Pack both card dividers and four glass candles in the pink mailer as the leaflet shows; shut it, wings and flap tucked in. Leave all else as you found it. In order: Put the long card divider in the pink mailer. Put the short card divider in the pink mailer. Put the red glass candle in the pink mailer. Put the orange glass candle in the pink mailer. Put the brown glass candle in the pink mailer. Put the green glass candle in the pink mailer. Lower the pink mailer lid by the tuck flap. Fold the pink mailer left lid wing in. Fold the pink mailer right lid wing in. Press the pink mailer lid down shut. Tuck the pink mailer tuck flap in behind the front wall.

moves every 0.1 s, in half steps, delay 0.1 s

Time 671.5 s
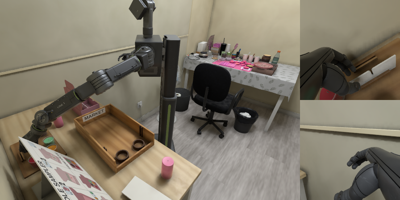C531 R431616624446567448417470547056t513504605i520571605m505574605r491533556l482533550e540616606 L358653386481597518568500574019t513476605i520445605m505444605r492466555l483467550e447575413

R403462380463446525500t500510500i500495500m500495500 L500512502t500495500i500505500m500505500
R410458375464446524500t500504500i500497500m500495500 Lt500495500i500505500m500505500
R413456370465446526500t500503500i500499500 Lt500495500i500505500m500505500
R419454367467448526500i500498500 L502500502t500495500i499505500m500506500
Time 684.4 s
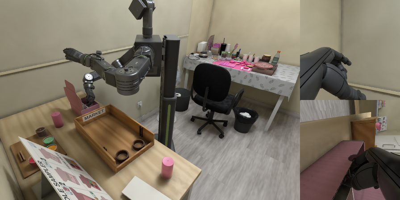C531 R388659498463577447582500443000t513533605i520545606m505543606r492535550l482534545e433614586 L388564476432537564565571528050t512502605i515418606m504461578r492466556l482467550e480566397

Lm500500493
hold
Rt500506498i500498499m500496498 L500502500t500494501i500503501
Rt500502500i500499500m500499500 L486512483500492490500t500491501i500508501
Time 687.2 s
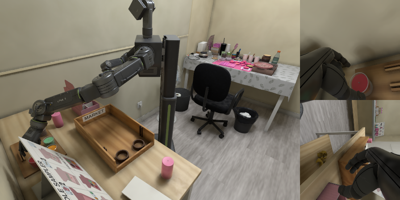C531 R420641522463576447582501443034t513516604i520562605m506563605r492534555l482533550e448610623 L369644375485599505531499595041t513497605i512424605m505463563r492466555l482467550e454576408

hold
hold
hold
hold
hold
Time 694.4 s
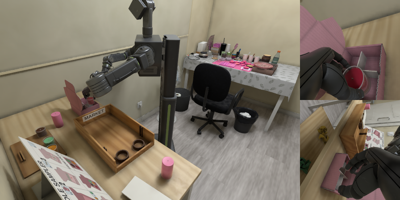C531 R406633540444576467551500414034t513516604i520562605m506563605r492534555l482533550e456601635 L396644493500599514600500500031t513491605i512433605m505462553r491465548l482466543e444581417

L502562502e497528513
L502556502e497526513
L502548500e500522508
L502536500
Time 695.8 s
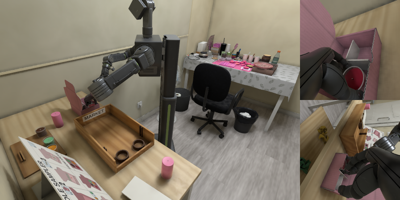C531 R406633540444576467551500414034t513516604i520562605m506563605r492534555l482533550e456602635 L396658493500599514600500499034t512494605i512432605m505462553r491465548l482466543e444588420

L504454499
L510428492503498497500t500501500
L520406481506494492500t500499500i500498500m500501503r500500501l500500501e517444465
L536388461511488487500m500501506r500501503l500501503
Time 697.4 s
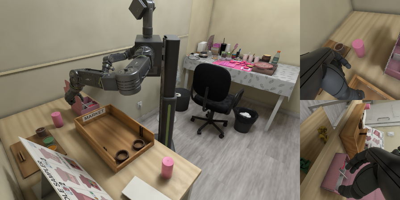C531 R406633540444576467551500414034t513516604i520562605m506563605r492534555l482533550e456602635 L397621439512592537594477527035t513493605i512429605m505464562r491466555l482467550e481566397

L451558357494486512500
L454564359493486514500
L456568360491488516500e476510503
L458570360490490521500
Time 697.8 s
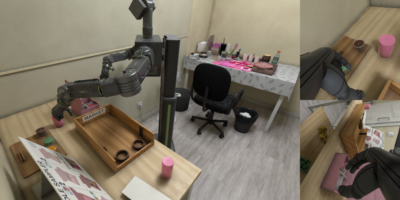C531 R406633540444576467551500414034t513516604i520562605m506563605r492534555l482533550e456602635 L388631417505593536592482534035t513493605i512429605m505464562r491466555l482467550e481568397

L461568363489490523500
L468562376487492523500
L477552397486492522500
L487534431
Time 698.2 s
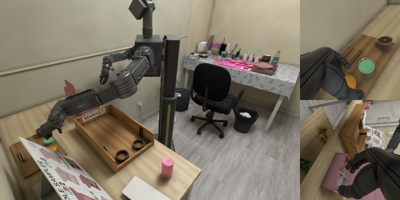C531 R406633540444576467551500414034t513516604i520562605m506563605r492534555l482533550e456602635 L381641395493594532592494538035t513493605i512429605m505464562r491466555l482467550e476571398

hold
hold
hold
hold
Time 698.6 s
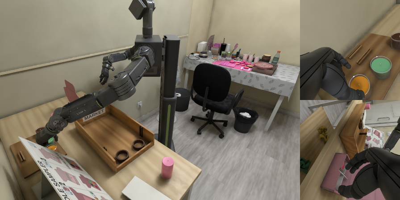C531 R406633540444576467551500414034t513516604i520562605m506563605r492534555l482533550e456602635 L380645389488595529592500540035t513493605i512429605m505464562r491466555l482467550e474573399

hold
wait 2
L501498506
hold
hold
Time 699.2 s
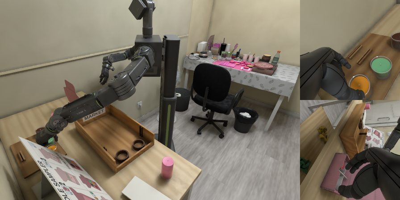C531 R406633540444576467551500414034t513516604i520562605m506563605r492534555l482533550e456602635 L380645389488595528592500540035t513493605i512429605m505464562r491466555l482467550e474573399

hold
hold
L502524502t499504500i500495500
L502548502500502502500
L502560502
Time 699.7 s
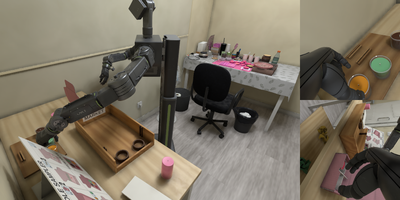C531 R406633540444576467551500414034t513516604i520562605m506563605r492534555l482533550e456602635 L380647389488595528592500540038t513495605i512426605m505464562r491466555l482467550e474573399

L500552502
L502534502t500501500
hold
hold
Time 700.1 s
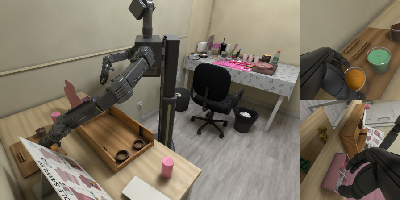C531 R406633540444576467551500414034t513516604i520562605m506563605r492534555l482533550e456602635 L380655389487595529592500539041t512498605i512424605m505464562r491466555l482467550e471578401

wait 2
L500500502t500496500i500505500
hold
L500500502t500496500i500505500
L502500502t500497500i500505500
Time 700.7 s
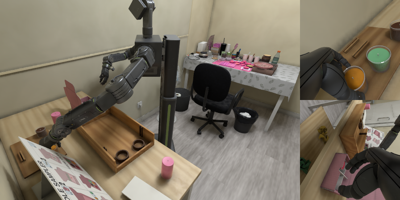C531 R406633540444576467551500414034t513516604i520562605m506563605r492534555l482533550e456602635 L380655389487595529592500539037t512495605i512428605m505464562r491466555l482467550e471578401

L502502502t500497500i500505500
Lt500497500i500501500
L502502502t500501500i500501500
L502498502t501495500i501507500l500500499
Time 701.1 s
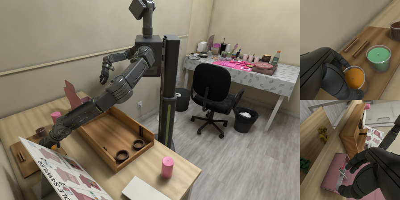C531 R406633540444576467551500414034t513516604i520562605m506563605r492534555l482533550e456602635 L380656389487595529592500539033t512492605i512431605m505464562r491466555l482467550e470578401

L502484502t501489499i501513499m500500498r500500498l500500498
L503464503t501485499i502516498m500500497
L505438511499502496500i501514498r500500498l501500498
L510414526501504494500t500483498i501516497m500500497r500500498l501500498
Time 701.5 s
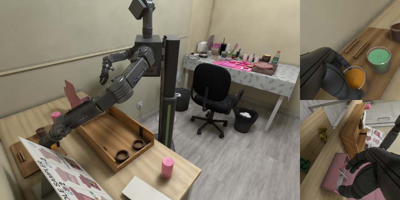C531 R406633540444576467551500414034t513516604i520562605m506563605r492534555l482533550e456602635 L380653389487595529592500539031t513491605i513433605m505464560r491466553l482467548e471578400

L521400557501510485500t501483498r500500498
L532392587502516481500m500500497r500500498l500500498
L541392610503520477500
L548396620503520477500t501484498m500500497r500500498l500500498
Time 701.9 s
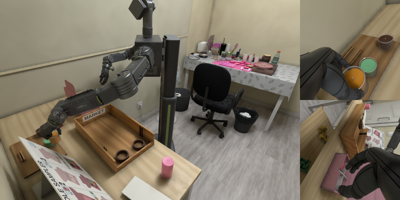C531 R406633540444576467551500414034t513516604i520562605m506563605r492534555l482533550e456602635 L383638398496595530594493534030t512491605i512433605m505463556r492466551l482467546e477571398

L551404628503520479500
L555412633504520483500r500499498l500499498
L556422641505520485500m500499499r500499498
L557432645505518487500
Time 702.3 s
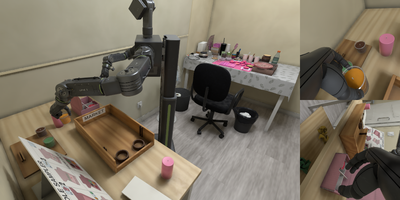C531 R406633540444576467551500414034t513516604i520562605m506563605r492534555l482533550e456602635 L390625416508595531595484525030t512491605i512433605m505463554r492466549l482467544e483567397

L559446651506518488500
L556458656505516493500e482490502
L553474660505516495500e464492504
L545490664504516499500m500500499r500499499l500499499e447496510
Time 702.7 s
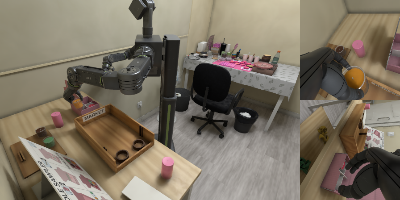C531 R406633540444576467551500414034t513516604i520562605m506563605r492534555l482533550e456601635 L400615442517593531596477515031t512491605i512433605m505463553r492466548l482466543e483566396

L535510664505514503500e427504514
L520526664505514505500e407510525
L503542659504512507500e386516538
L485554653505512511500
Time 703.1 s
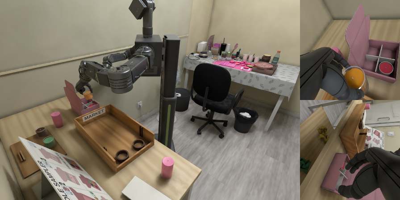C531 R406633540444576467551500414034t513516604i520562605m506563605r492534555l482533550e456601635 L405617468518593531597479507031t512491605i512433605m505463552r492465547l482465542e473566399

L465566645503510514500
L446574635502510518500
L428580625503508522500
L416580611501508524500
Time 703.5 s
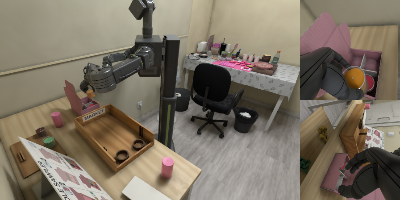C531 R406633540444576467550500414034t513516604i520562605m506563605r492534555l482533550e456602635 L399628491513594531599486502031t512491605i512433605m505463552r492465547l482465542e453571408

L418572592501506524500
L426558570501504522500
L450538544e464530549
L474520522
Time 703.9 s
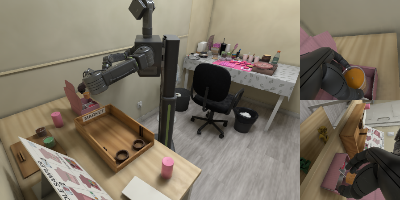C531 R406633540444576467550500414034t513516604i520562605m506563605r492534555l482533550e456602635 L385639505503595531600497498031t512491605i512433605m505463552r492465547l482465542e439580422

hold
hold
hold
hold
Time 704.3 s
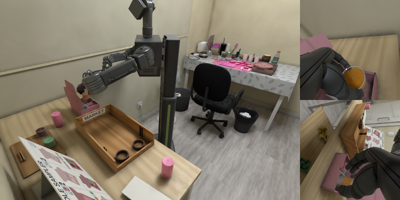C531 R406633540444576467551500414034t513516604i520562605m506563605r492534555l482533550e456602635 L383641507501595531600500498031t512491605i512433605m505463552r492465547l482465542e437582425

hold
hold
L502498498
L501498496
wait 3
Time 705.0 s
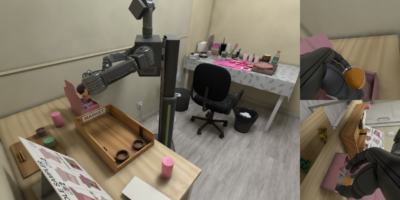C531 R406633540444576467551500414034t513516604i520562605m506563605r492534555l482533550e456602635 L383641507501595532600500498031t512491605i512433605m505463552r492465547l482465542e437582425

hold
L504516499498500500500t500484498r500499500
L504534501
L504554501498502500500
L502562500
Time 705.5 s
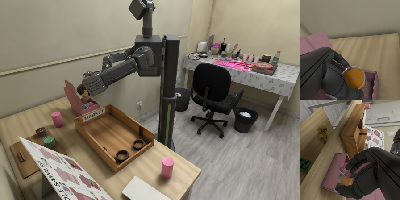C531 R406633540444576467551500414034t513516604i520562605m506563605r492534555l482533550e456602635 L383642506501595531600500498031t512491605i512433605m505463552r492464547l482465542e437583425

L502562500
L502556500
L504544499
L504534499e500516508
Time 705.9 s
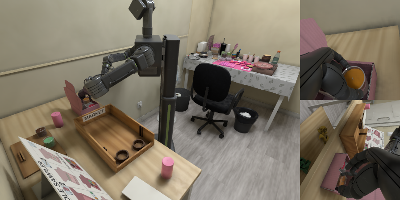C531 R406633540444576467551500414034t513516604i520562605m506563605r492534555l482533550e456602635 L383652507501595530600500497031t512491605i512433605m505463552r492464547l482465542e438589427

L502520500e499508506
Le497502505
hold
L502500500
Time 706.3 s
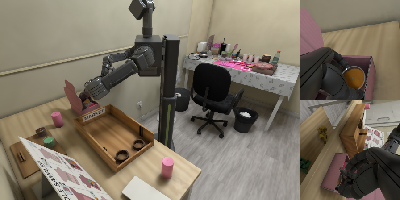C531 R406633540444576467551500414034t513516604i520562605m506563605r492534555l482533550e456602635 L383658507501595530600500497031t512491605i512433605m505463552r492464547l482465542e438591428

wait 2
Lt500492499i501508499
L502496500t499500500i500501500
Lt500501500i500499500
L502492500t500501500i500498500
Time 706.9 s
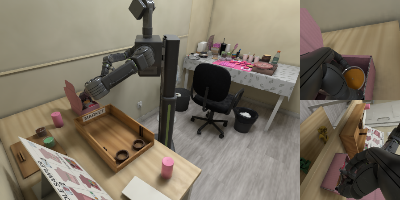C531 R406633540444576467551500414034t513516604i520562605m506563605r492534555l482533550e456602635 L383658507501595530600500497032t511492604i512433605m505463552r492464547l482465542e438591428

L502476500t501501500i500498500
L504458499
L507432496t500501500
L513408495t500499500i500498500m500501503r500500501l500501501e499450478
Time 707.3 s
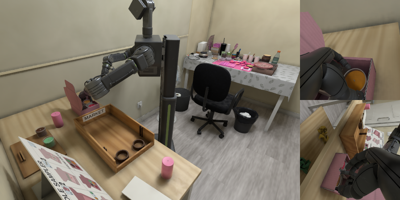C531 R406633540444576467551500414034t513516604i520562605m506563605r492534555l482533550e456602635 L383655507501595530600500497035t512494604i512430605m505463552r492464547l482465542e438590427

L531388491m500501506r500500503l500502504e507442468
L550374485500498500500t501499500m500501507r500501503l500501503e517434457
L571372480t501499500m500500505r500502505l500500504e528436451
L583376477500500500500m500500504r500501503l501501503e536440449
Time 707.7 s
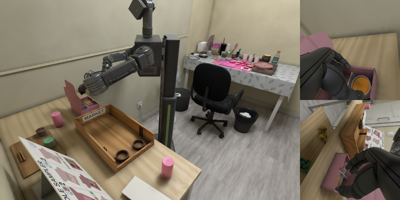C531 R406633540444576467551500414034t513516604i520562605m506563605r492534555l482533550e456602635 L387639505500595531600500498035t512494604i512429605m505464558r492464550l481467545e439581422

L583394475r499500503l501501503e537446455
L573414479i501500500r500500502l501501502
L550446485500502498500r500500502
Ll500500501
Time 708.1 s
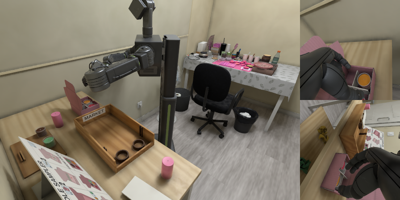C531 R406633540444576467551500414034t513516604i520562605m506563605r492534555l482533550e456601635 L399621502499595531600501498034t513493604i512429605m505464562r492465554l482467549e444572415

L512488497r500501501
hold
hold
hold
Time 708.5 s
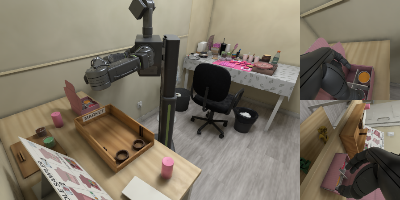C531 R406633540444576467551500414034t513516604i520562605m506563605r492534555l482533550e456601635 L402617501500595531600500498034t513493604i513429605m505464562r492466555l482467550e446571413

hold
hold
L502500500 B499501504
B496506515
B492512531
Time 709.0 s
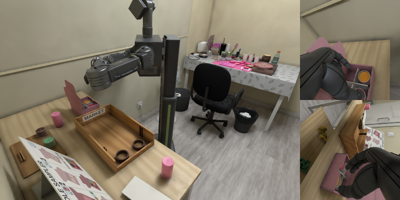C531 R406633539445576467551500414034t513516604i520562605m506563605r492534555l482533550e456601635 L403617500500595530600500498034t513493604i513429605m505464562r492466555l482467550e447570413

B488517546
B485520558
B483523565
B482524568
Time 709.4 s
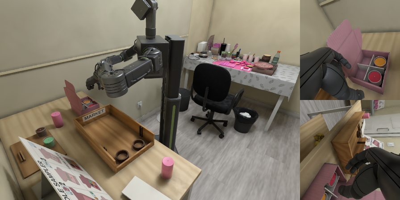C531 R411633515450576459564500423034t513516604i520562605m506563605r492534555l482533550e447601621 L414617476496595530599500513034t513493604i513429605m505464562r492466555l482467550e467570399

B482524567
B484522561
B487518550
B491513537
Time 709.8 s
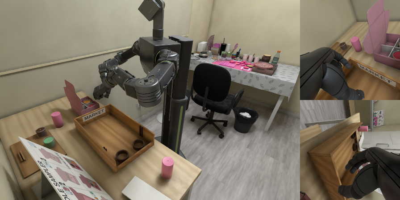C531 R422633489458576451576500435034t513516604i520562605m506563605r492534555l482533550e438601596 L432617451490595529595500530034t513493604i513429605m505464562r492466555l482467550e502571383

R497500505500500500500 B495507521
B498504510
B501507514
B503513529
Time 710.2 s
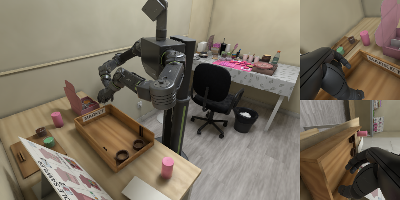C531 R428633479462576448581500442034t513516604i520562605m506563605r492534555l482533550e436601587 L441617441488595528592500538034t513493604i513429605m505464562r492466555l482467550e515571379

B504521544
B504527556
B504531564
B504532568
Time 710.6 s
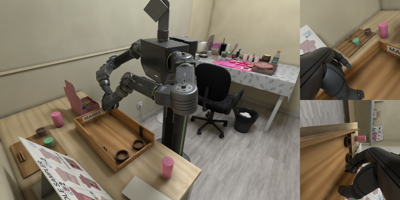C531 R436633454470576443589500454034t513516604i520562605m506563605r492534555l482533550e429602566 L454617419484595526586500551034t513493604i513429605m505464562r492466555l482467550e534571370

B504532567
B504529561
B503524552
B502518539
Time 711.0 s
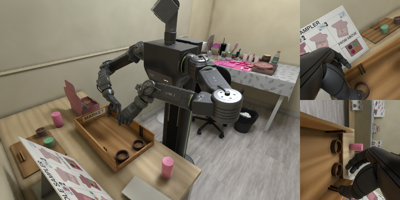C531 R453633425482577438596500472034t513516604i520562605m506563605r492534555l482533550e424601532 L478617394479595523574500567034t513493604i513429605m505464562r492466555l482467550e566571361

B502511523
hold
hold
R497500505
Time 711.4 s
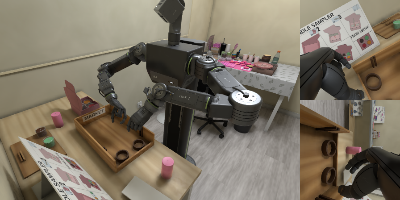C531 R460633417485576437597500478034t513516604i520562605m506563605r492534555l482533550e424601519 L486617387478595522570500571034t513493604i513429605m505464562r492466555l482467550e579571359

hold
hold
hold
Rt500498501i500503501m499498499
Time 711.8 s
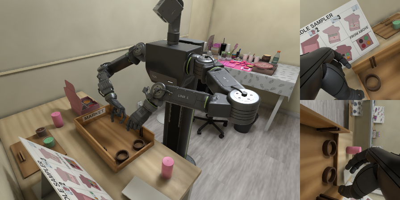C531 R459633417485576437597500478034t513516604i520562605m506563605r492534555l482533550e424601519 L485617388478595521570500571034t513493604i513429605m505464562r492466555l482467550e579571359

Rt500491501i498511501m499487492
Rt500482501i496518501m499479478
Rt500478499i495519499m500478466
Rt500483497i495515497m501488469
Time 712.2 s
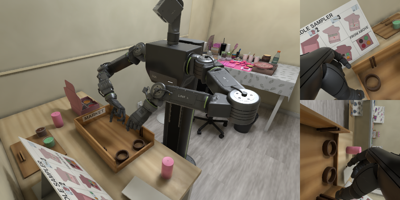C531 R459633417485576437597500478047t512502606i517578607m504544589r492534555l482533550e424601519 L485617388478595521570500571034t513493604i513429605m505464562r492466555l482467550e579571359

Rm501496484
Rm500498494
Rm500500496
Rt500505501i500499500
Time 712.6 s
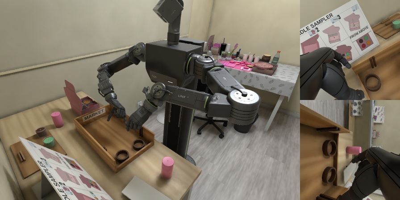C531 R459633417485576437597500478060t513490603i513589604m505536565r492534555l482533550e424601519 L485617388478595521570500571034t513493604i513429605m505464562r492466555l482467550e579571359

R486498501499510494500t500510501i500493501
R467496499495522489500t500509501i499491501
R444494498494538481500t500507501i499491501
R425492496492550473500i500496501
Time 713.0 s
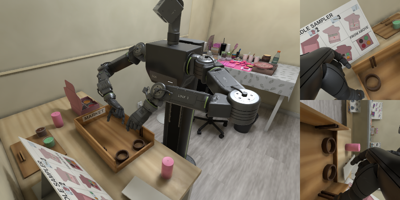C531 R457633417484576437596498473049t513498604i513582605m505537562r492534555l482533550e424601520 L485617387478595522570500571034t513493604i513429605m505464562r492466555l482467550e579571359

R415492497489560470500t500508501i500493501r500500499
R409492496489564468500t501500500i500499500r499500500
R407492496488564466500t500504500i500494500r500500499
R407492496486564466500t500509500i501490500m500500497r500500497l500500498
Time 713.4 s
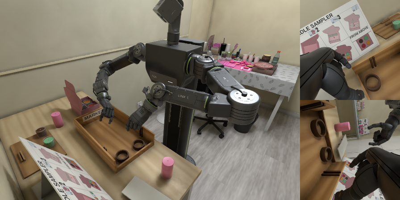C531 R442632416477577440579479443040t513504605i512575606m505537562r491534555l482533550e425600527 L485617388478595521570500571034t513493604i513429605m505464562r492466555l482467550e579571359

R407496496487566468500t500498500i500501500m500500501r500500501l500500501
R409496496487566468500t500495499m500500501r500500501l500500501
R411498496487566468500t500494499
R411498497487566468500
